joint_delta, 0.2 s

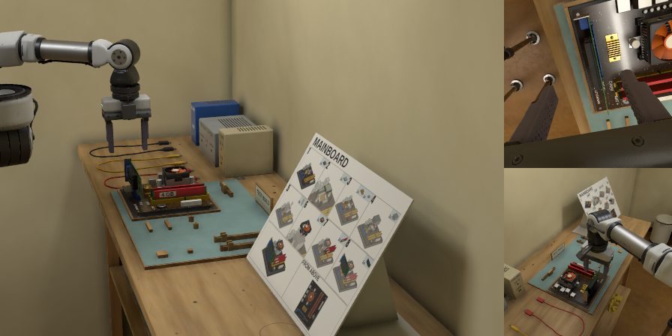R joints -103 110 76 129 66 88 -118, 531 199 151, 0 0 -100, 100 0 0, 70. Torso joints 563. Camera 226 -1751 728, 29 91 -31, 95 -30 0

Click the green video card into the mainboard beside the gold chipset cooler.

R474519442488450534518521
